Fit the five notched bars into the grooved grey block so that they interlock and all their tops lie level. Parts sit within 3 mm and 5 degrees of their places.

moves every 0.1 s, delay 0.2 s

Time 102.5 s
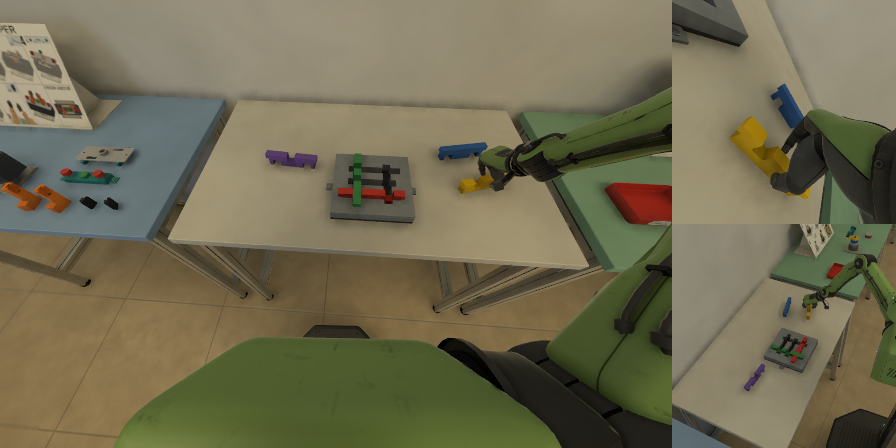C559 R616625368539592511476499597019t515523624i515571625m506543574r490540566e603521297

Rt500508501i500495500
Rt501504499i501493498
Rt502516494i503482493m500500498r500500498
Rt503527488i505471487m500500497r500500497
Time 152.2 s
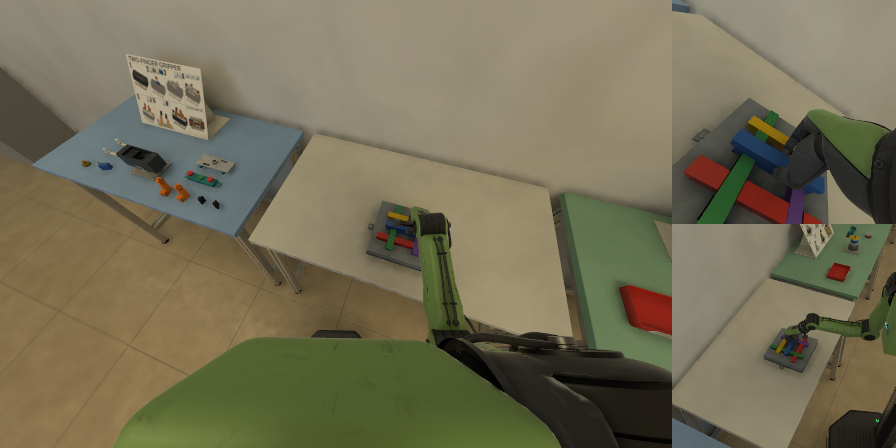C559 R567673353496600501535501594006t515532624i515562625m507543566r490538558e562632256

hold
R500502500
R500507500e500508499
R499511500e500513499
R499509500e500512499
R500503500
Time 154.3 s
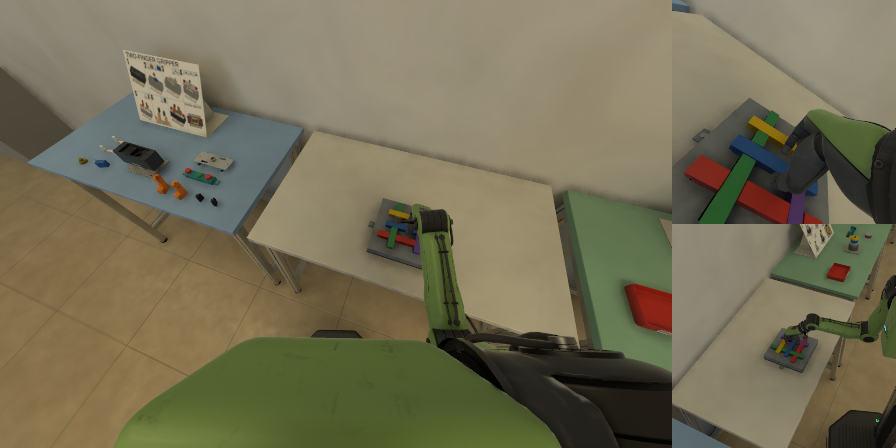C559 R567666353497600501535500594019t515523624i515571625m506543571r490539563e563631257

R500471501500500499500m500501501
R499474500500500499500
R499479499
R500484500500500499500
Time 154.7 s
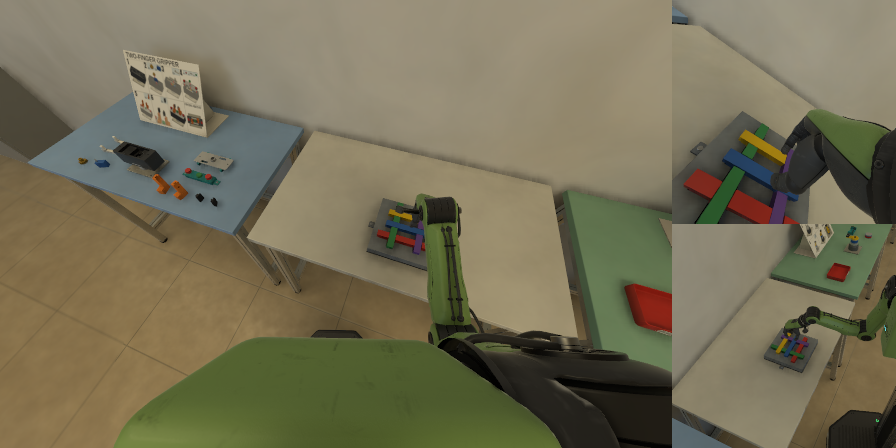C559 R567655353499600501536499593019t515523624i515571625m506543574r490540566e564630260

R500491500
hold
hold
hold
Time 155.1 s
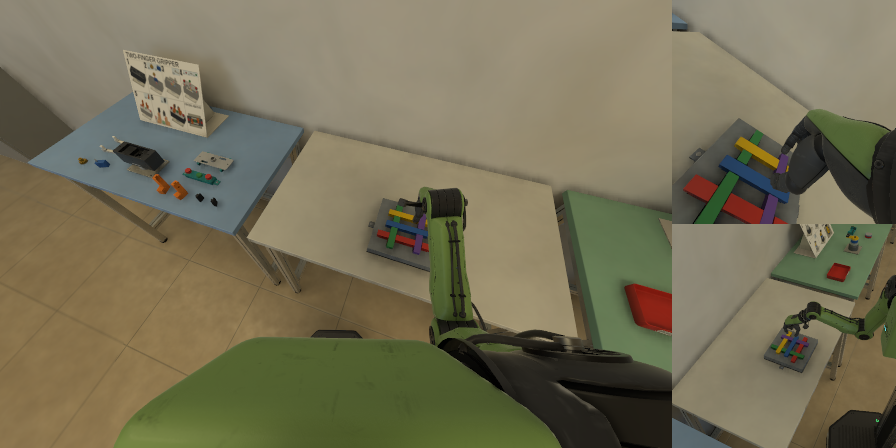C559 R567648353500600502535499593020t515523624i515571625m506544574r490540566e564630262

hold
hold
hold
hold
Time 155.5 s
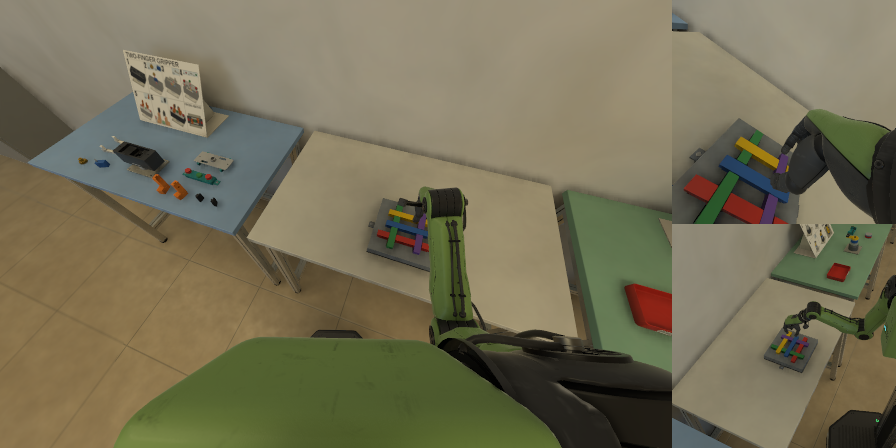C559 R567648353500600501535499593020t515523624i515571625m506544574r490540566e564630262

hold
hold
hold
hold
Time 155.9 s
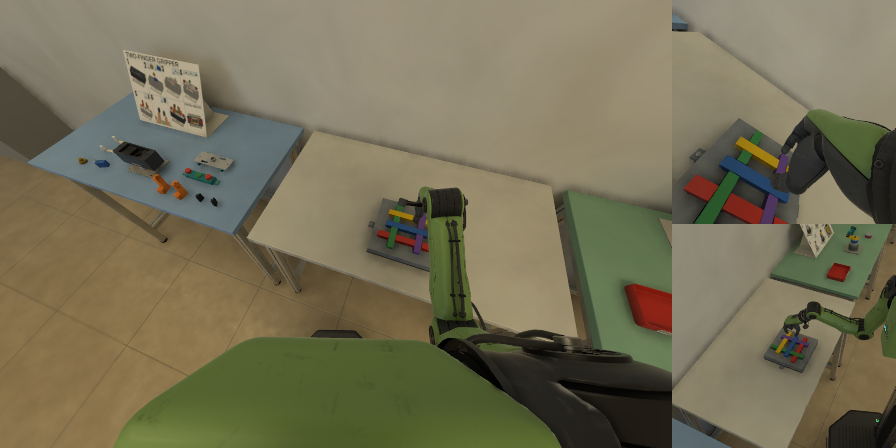C559 R567648353500600501535499593020t515523624i515571625m506544574r490540566e564630262

done
